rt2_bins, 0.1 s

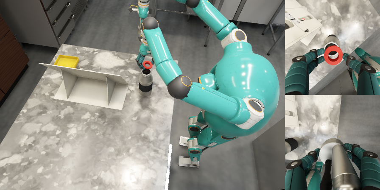R 548 -283 1174, 1 1 -100, 10 -99 -1, 59, tips 0 -37 145, 12 37 146, -12 40 146. L 480 -10 1163, 0 0 -100, -79 -61 0, 44, tips 0 34 146, 12 -27 147, -12 -27 147. Base. Camera 409 697 1912, 7 -56 -82, -99 -16 2

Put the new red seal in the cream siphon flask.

0 128 128 128 128 128 128 166 128 128 128 128 128 128 128 128 128 129 129 121 128 128 128 174 128 128 128 128 128 128 128 128 128 128 128 128
